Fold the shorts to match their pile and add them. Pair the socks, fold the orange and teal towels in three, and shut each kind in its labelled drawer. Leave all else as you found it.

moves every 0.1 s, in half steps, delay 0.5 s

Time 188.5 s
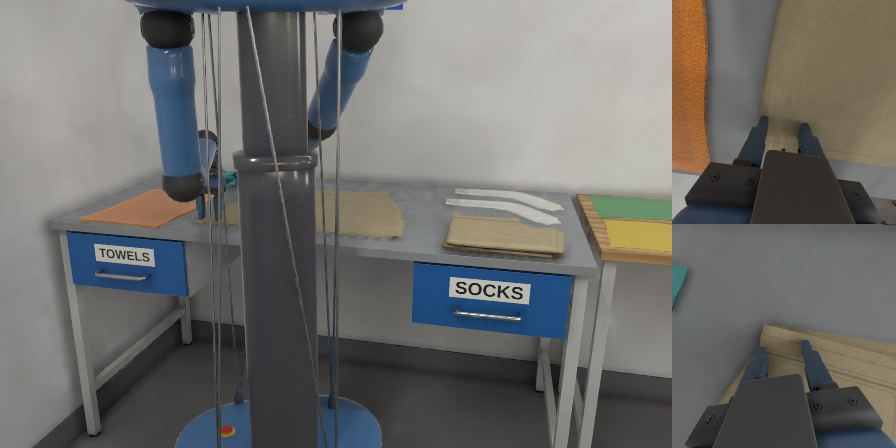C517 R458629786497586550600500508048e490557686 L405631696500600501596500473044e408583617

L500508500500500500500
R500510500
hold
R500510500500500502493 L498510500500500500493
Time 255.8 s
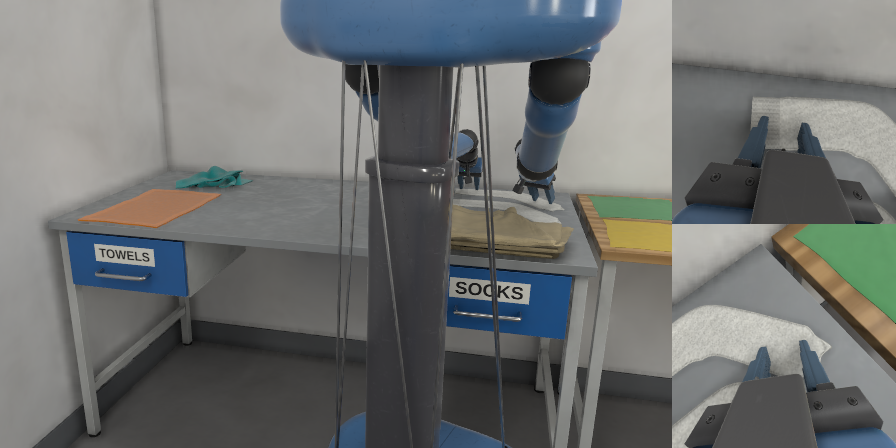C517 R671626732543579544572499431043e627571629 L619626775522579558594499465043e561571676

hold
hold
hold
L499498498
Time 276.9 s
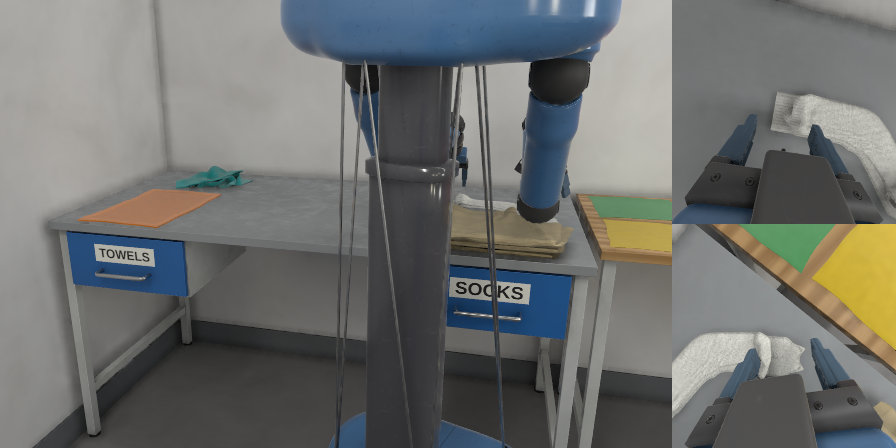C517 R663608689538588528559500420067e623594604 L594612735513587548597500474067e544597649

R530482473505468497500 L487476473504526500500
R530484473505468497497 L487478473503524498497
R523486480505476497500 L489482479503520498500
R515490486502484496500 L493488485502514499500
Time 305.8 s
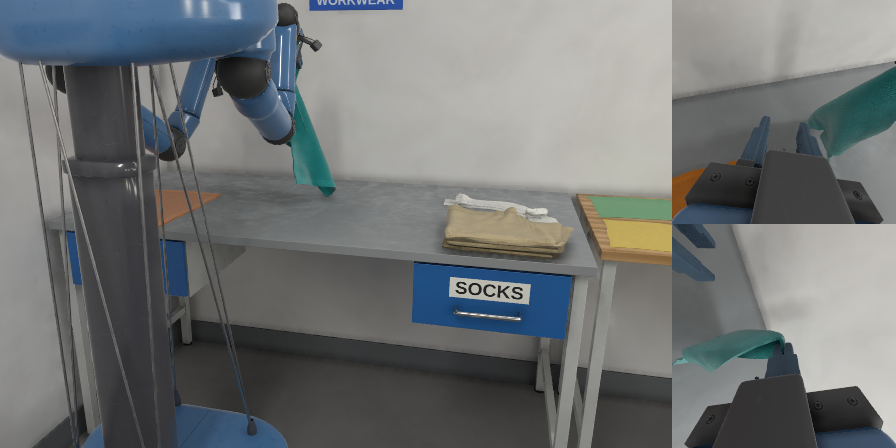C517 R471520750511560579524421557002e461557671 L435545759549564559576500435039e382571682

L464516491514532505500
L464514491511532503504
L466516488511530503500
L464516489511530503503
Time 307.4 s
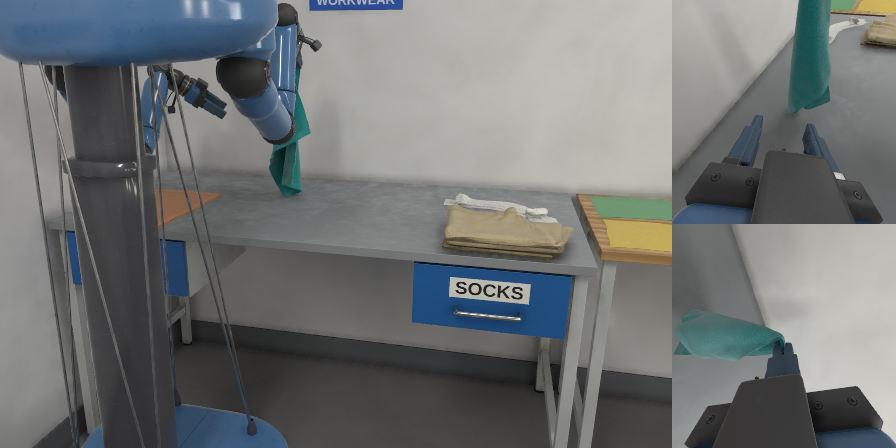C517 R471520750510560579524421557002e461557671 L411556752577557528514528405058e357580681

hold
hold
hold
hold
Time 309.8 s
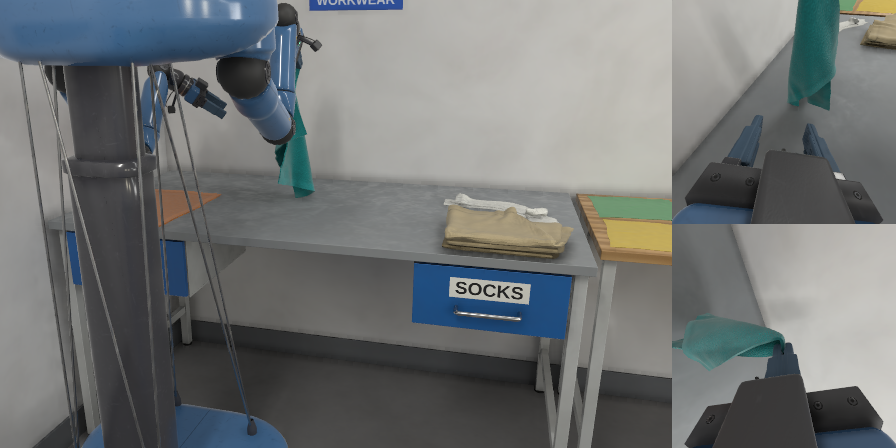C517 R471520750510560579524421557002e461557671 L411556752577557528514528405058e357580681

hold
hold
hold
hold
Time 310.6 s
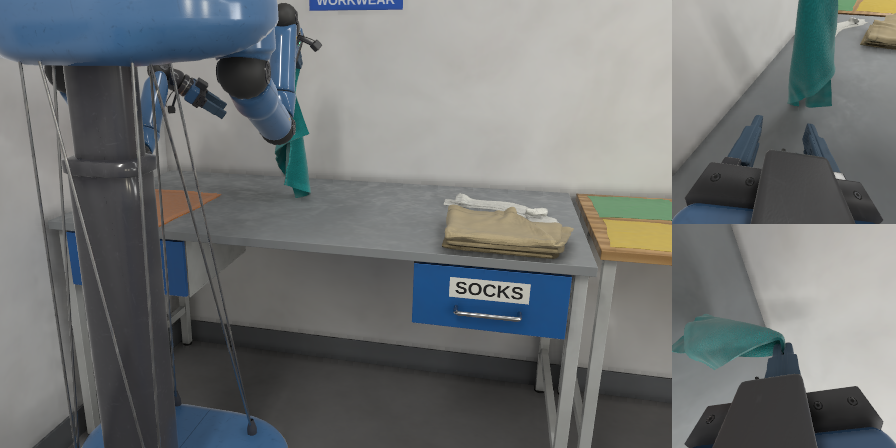C517 R471520750510560579524421557002e461557671 L411556752577557528514528405058e357580681

hold
hold
hold
hold
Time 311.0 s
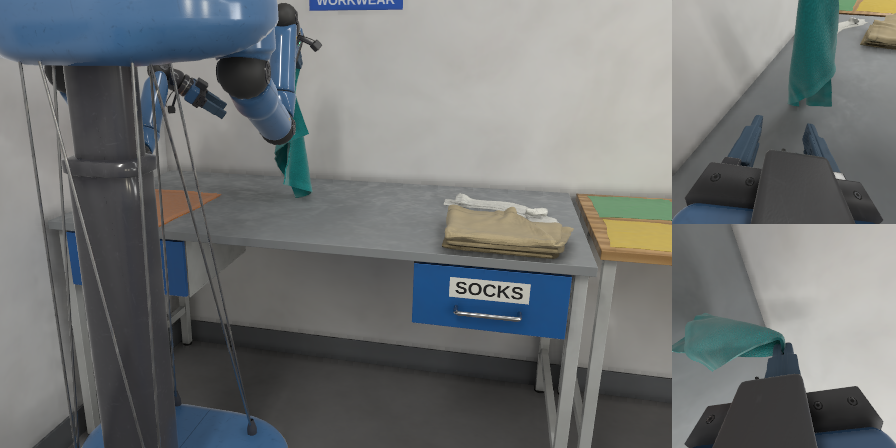C517 R471520750510560579524421557002e461557671 L411556752577557528514528405058e357580681

hold
hold
hold
hold
hold
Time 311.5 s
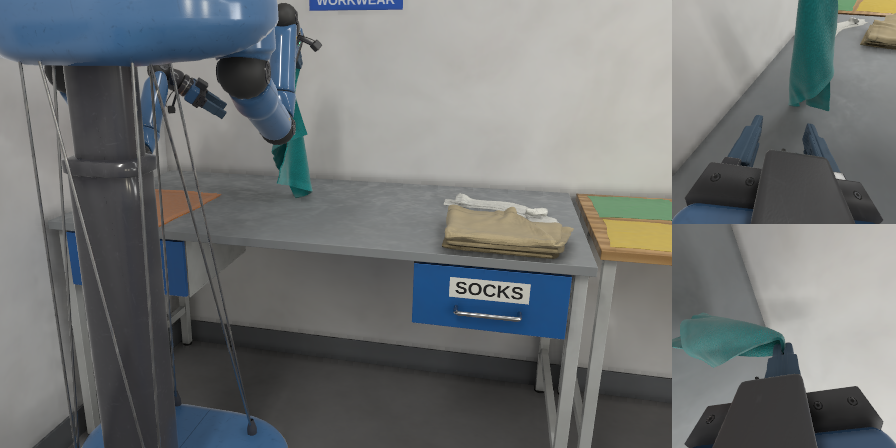C517 R471520750510560579524421557002e461557671 L411556752577557528514528405058e357580681

hold
hold
hold
hold
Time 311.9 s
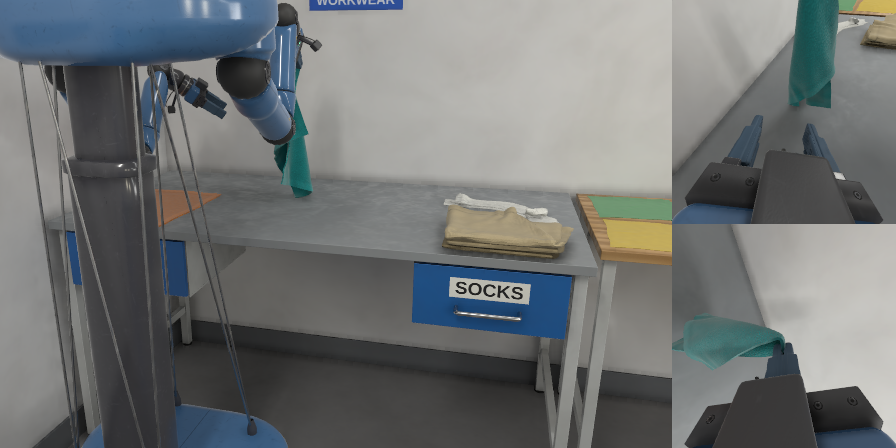C517 R471520750510560579524421557002e461557671 L411556752577557528514528405058e357580681

hold
hold
R500498500502510514500
R499498498504522530500
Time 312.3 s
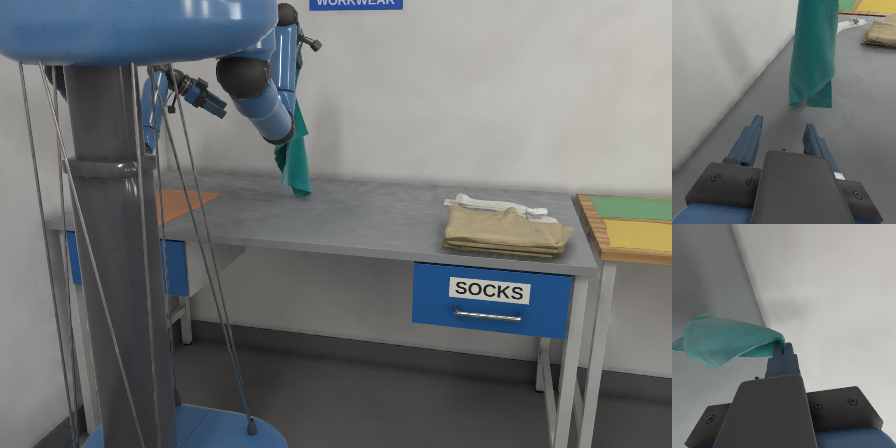C517 R471520750510560579524421557002e461557671 L411556752577557528514528405058e357580681

R499500498506536546500
R500500500507544558500
R500498500509548564500
R499498498509548564500
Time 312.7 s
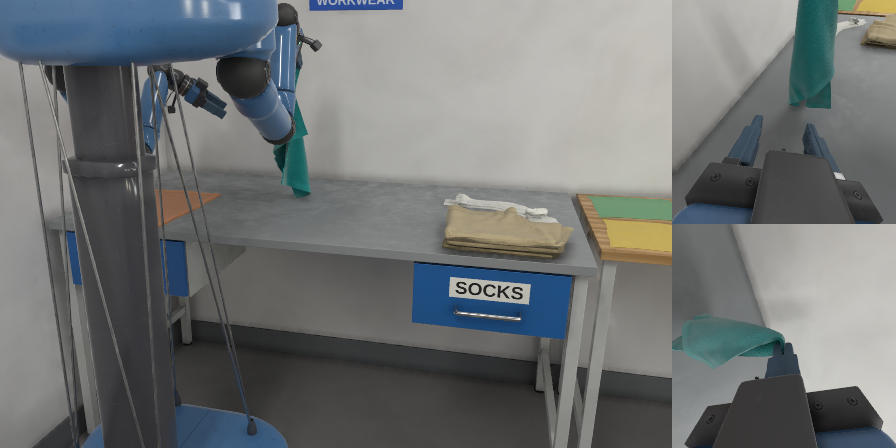C517 R471520750510560579524421557002e461557671 L411556752577557528514528405058e357580681

R499500498509548564500
R500500500509548564500
R500498500509550564500
R499498498509550564500
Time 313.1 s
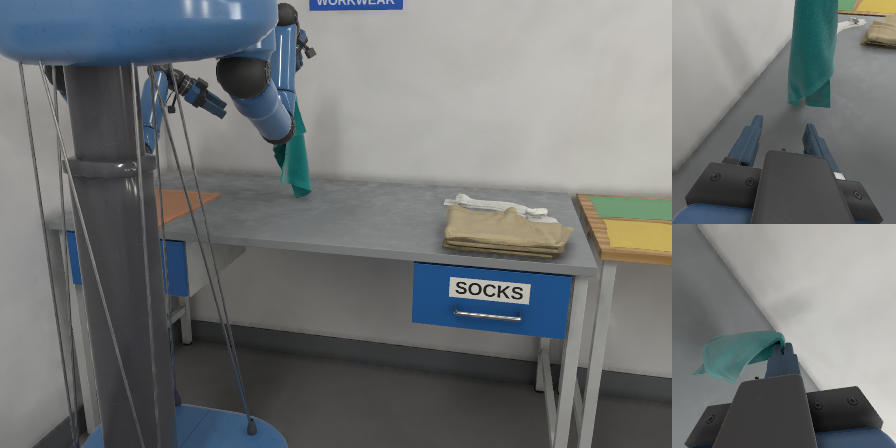C517 R471520750511560579555430546002e461557671 L411556752577557528514528405058e357580681

R499498498509548564500
R500498500509548564500
R500498500509548564500
R499500498509548566500
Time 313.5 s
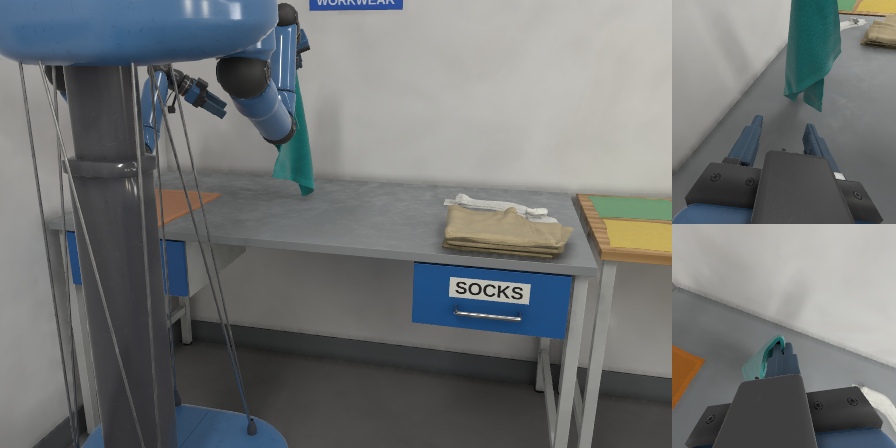C517 R471520750510560579593465515002e461557671 L411556752577557528514528405058e357580681

R499500498509550566500
R500498500509550564500
R500498500509548564500
R499498498508546562500
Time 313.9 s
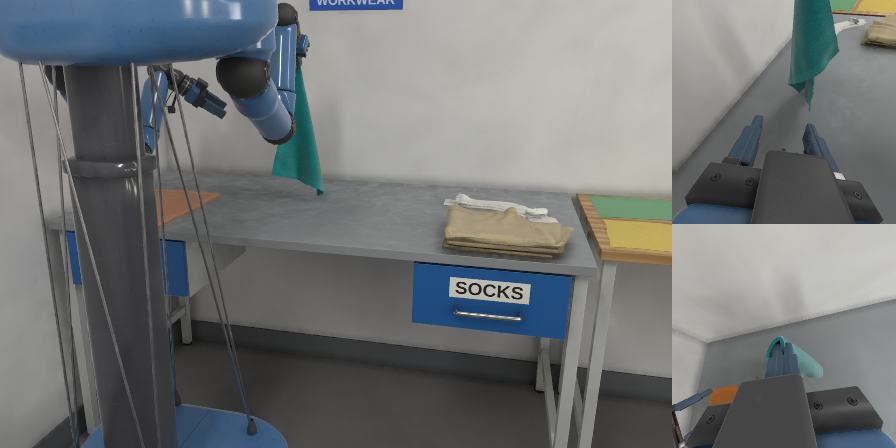C517 R471520751511560579594519473002e461557671 L411556752577557528514528405058e357580681

R501500498507538550500
R500500500505528536500
R500500500503516520500
hold
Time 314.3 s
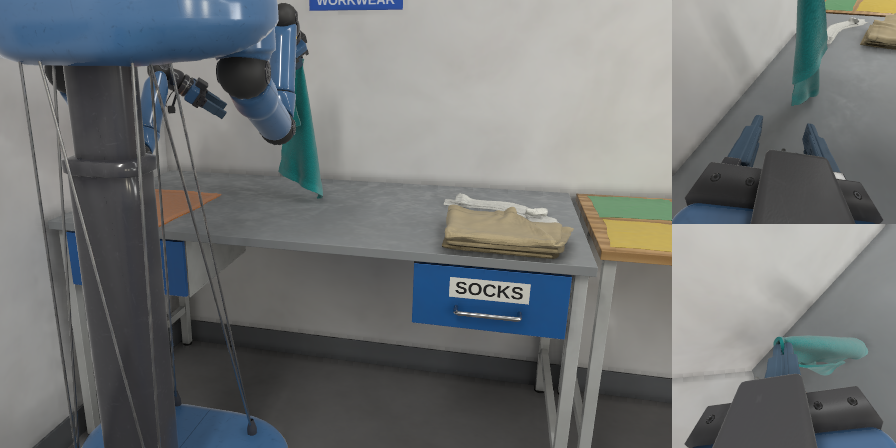C517 R471520751511560579558561446002e461557671 L411556752577557528514528405058e357580681

hold
hold
hold
R501498498
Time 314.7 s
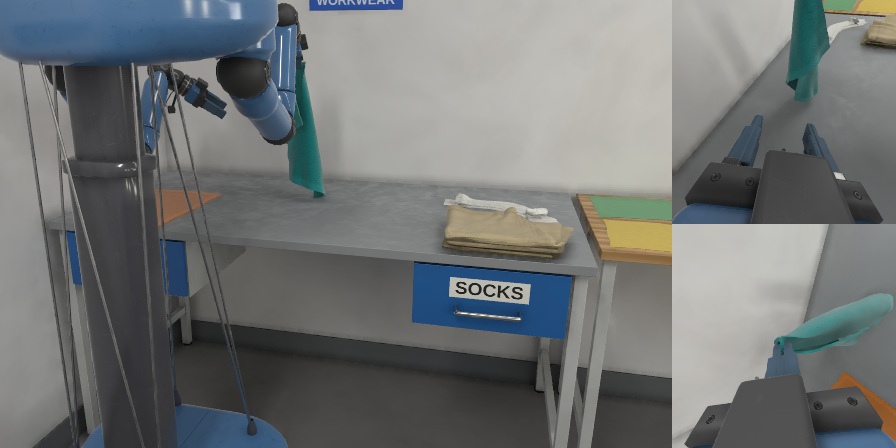C517 R471520750510560579514578439002e461557671 L411556752577557528514528405058e357580681

R501496498
hold
hold
hold
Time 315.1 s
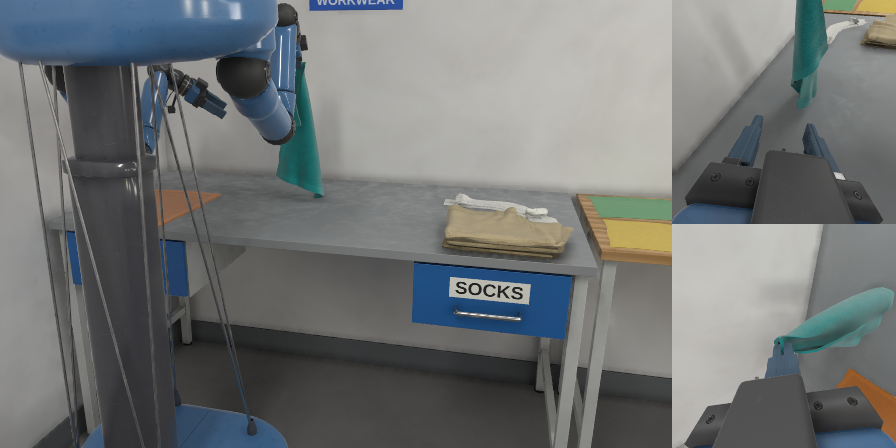C517 R471520751511560579511579439002e461557671 L411556752577557528514528405058e357580681

hold
hold
hold
hold
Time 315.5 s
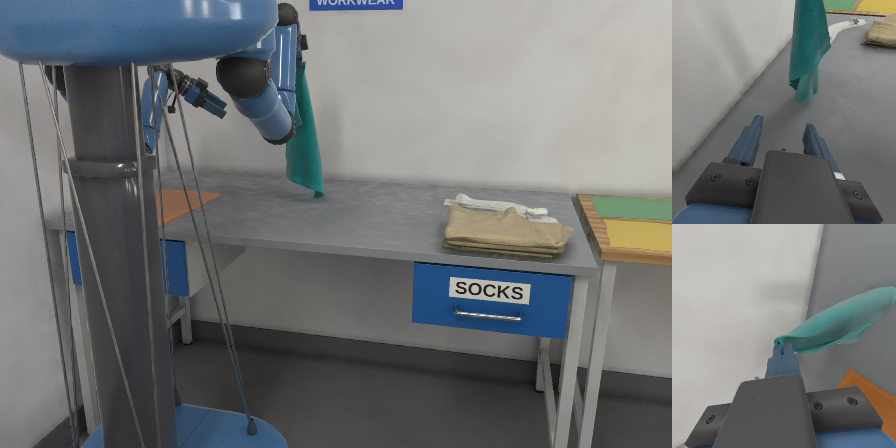C517 R471520750511560579511579439002e461557671 L411556752577557528514528405058e357580681

hold
hold
hold
hold
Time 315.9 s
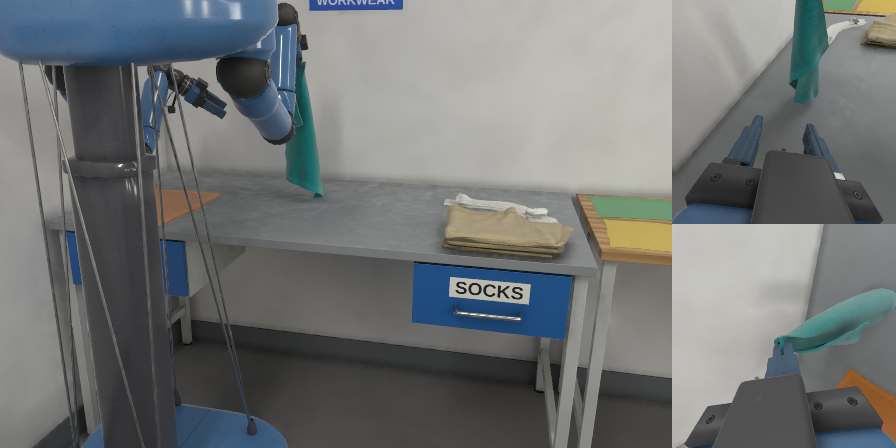C517 R471520750511560579511579439002e461557671 L411556752577557528514528405058e357580681

hold
hold
hold
hold
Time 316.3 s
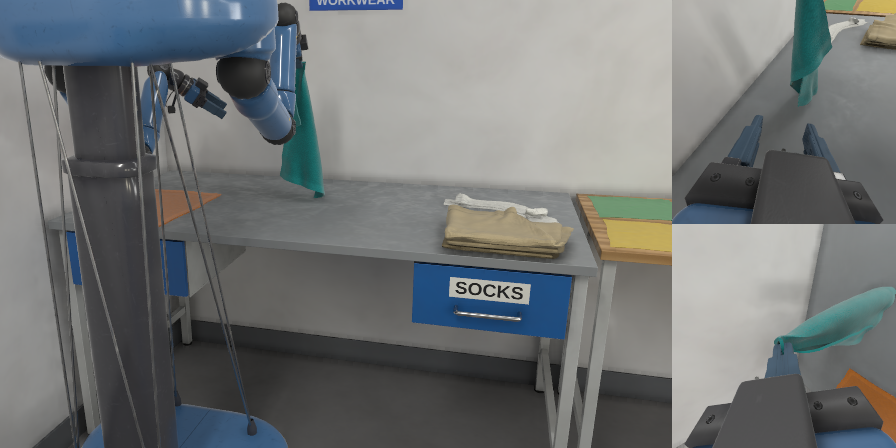C517 R471520750511560579511579439002e461557671 L411556752577557528514528405058e357580681

hold
hold
hold
hold
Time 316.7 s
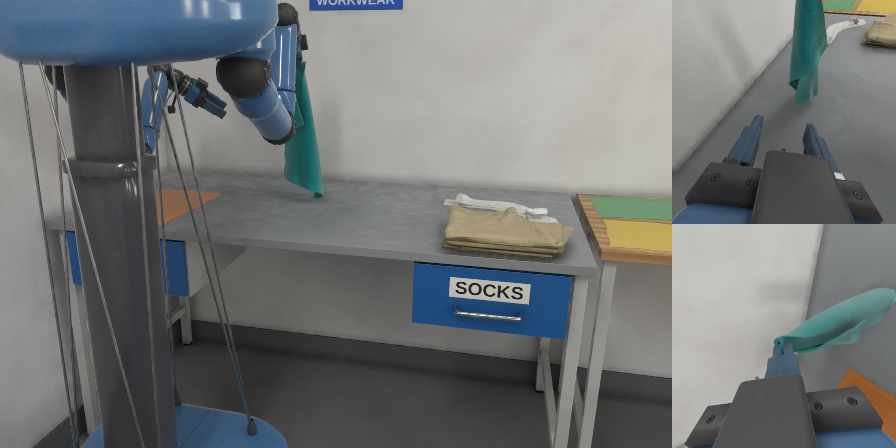C517 R471520750511560579511579439002e461557671 L411556752577557528514528405058e357580681

hold
hold
hold
hold
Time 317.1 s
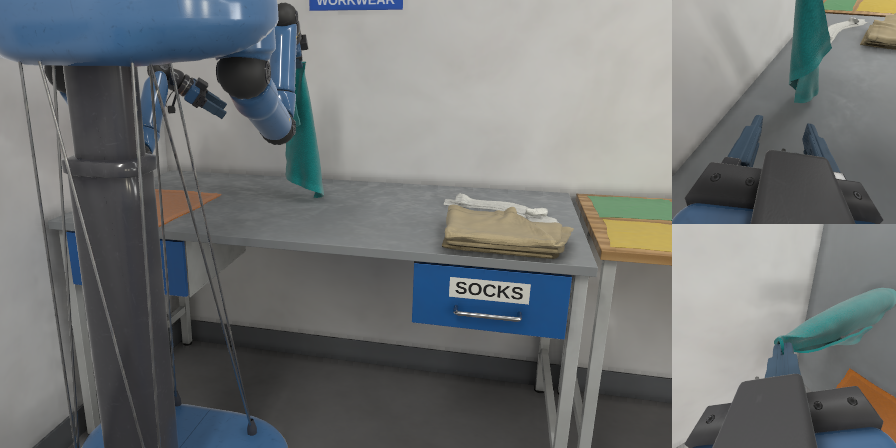C517 R471520750511560579511579439002e461557671 L411556752577557528514528405058e357580681

hold
hold
hold
hold
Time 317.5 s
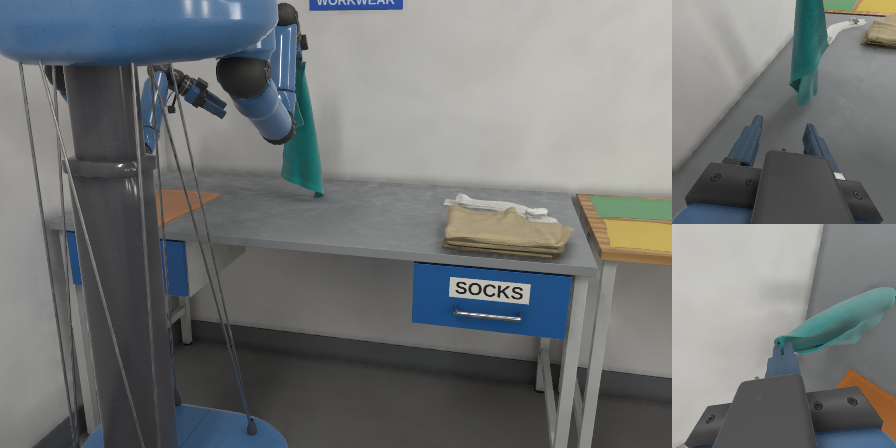C517 R471520750511560579511579439002e461557671 L411556752577557528514528405058e357580681

hold
hold
hold
hold
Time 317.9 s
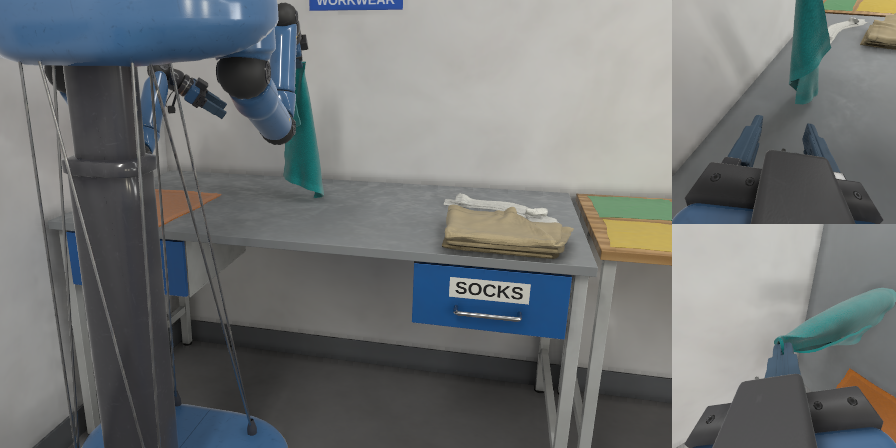C517 R471520750511560579511579439002e461557671 L411556752577557528514528405058e357580681

hold
hold
hold
hold
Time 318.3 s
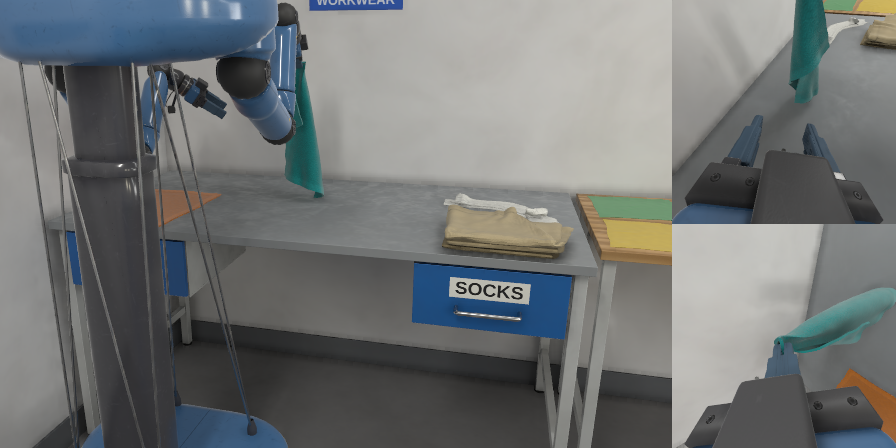C517 R471520750511560579511579439002e461557671 L411556752577557528514528405058e357580681

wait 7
R499500498 L500500500
hold
Re499498498 Le499498496
Re499496496 Le498494494
Re500496494 Le500492492
Re500498492 L499502498e499492490
R500500500e499496490 Le499490488
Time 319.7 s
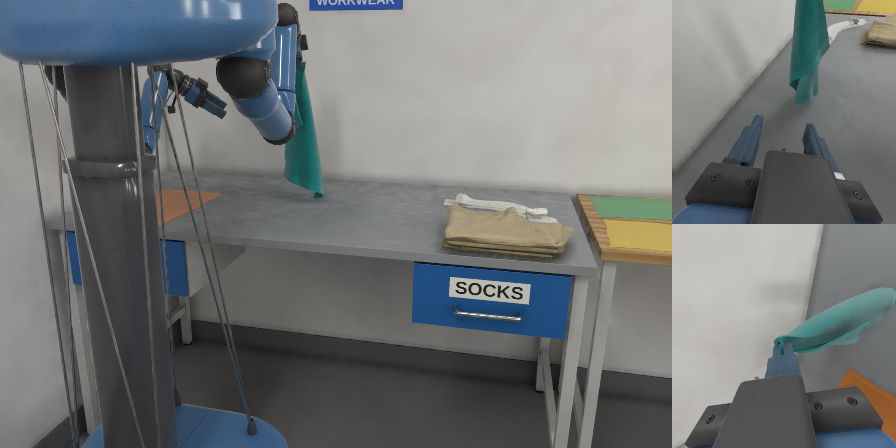C517 R471520750511560579511579439002e461557671 L411556752577557528514528405058e357580681

Re499496488 Le498488486
Re499494488 Le498486486
Re498494486 Le498484486
R499500498e498492484 Le498482484
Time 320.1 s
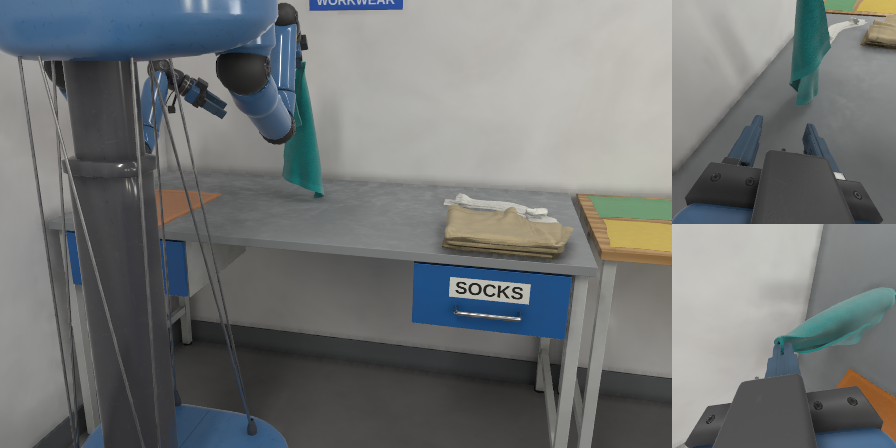C517 R471520750511560579511579439002e461557670 L411556752577557528514528405058e357579680

Re497492482 Le497480482
Re499490482 Le497478482
Re499488480 Le497476482
Re499488480 Le497474480
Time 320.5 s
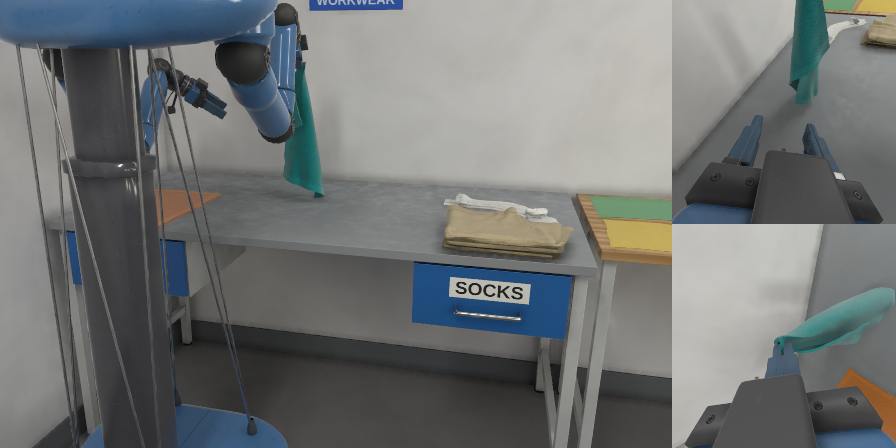C517 R471520750511560579511578439002e461556667 L411556752577557528514528405058e356576677

Re498486478 Le497474480
Re498486478 L500500500e497472482
Re498484478 Le497472482
Re498484478 Le497472482
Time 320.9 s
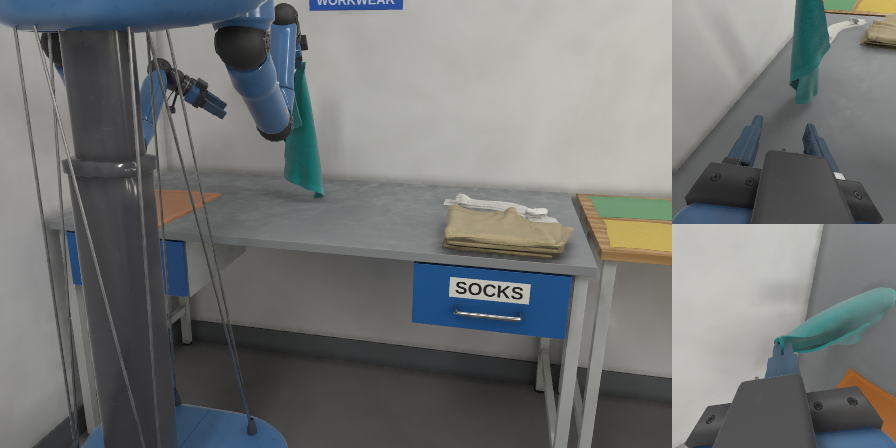C517 R471520750511560579511579439002e460554664 L411556752577557528514528405058e356572674

Re498484478 Le497472482
Re498482478 Le498470484
Re498482478 Le498470484
Re498482478 Le498470486
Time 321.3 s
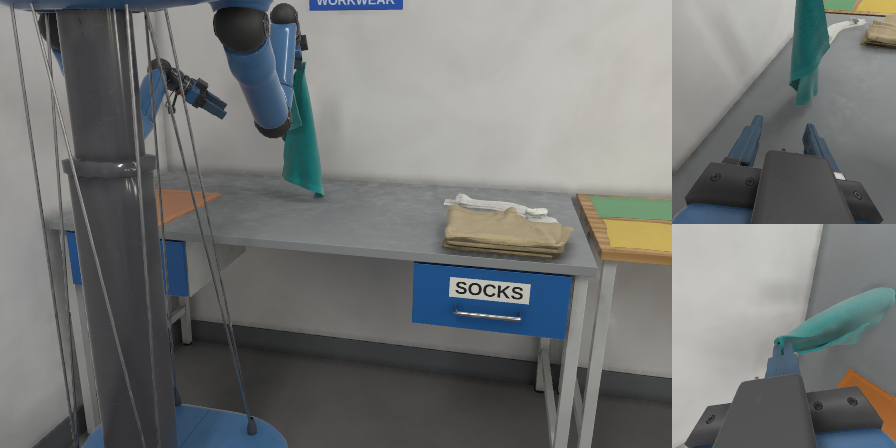C517 R471520750511560579511579439002e460551659 L411556752577557528514528405058e355566669

Re499480480 Le498470486
Re499480480 Le498468486
Re498478478 Le499468488
R500498500e498478478 Le499466488
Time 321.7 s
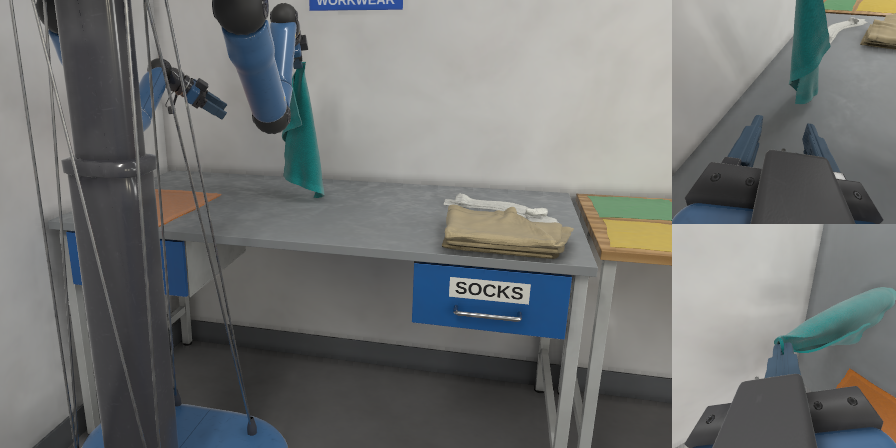C517 R471520750511560579511579439002e459547654 L411557752577557528514528405058e355559666

Re498476478 Le499466488
Re498476478 L499498498e499466488
Re499476480 Le499466490
Re498480484 Le498472494
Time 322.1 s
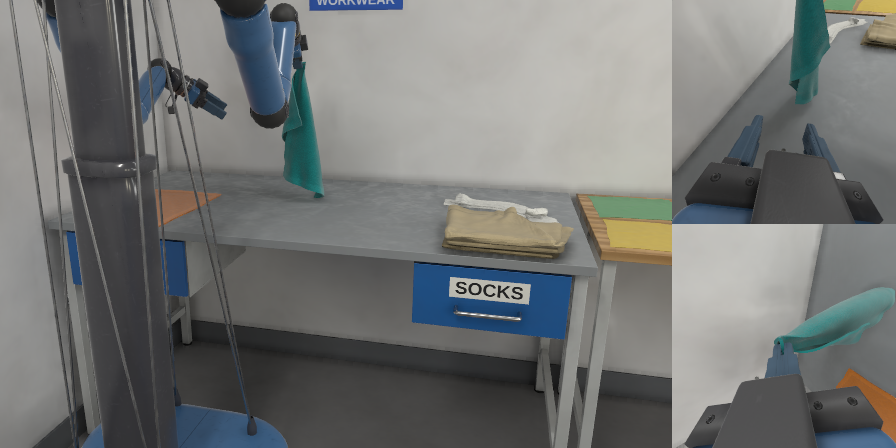C517 R471520750511560579511578439002e458543649 L411557752577557528514528405058e354553663

R499498498e499484488 Le498478494
Re499486490 L500498500e499482496
Re500488492 Le499484498
hold
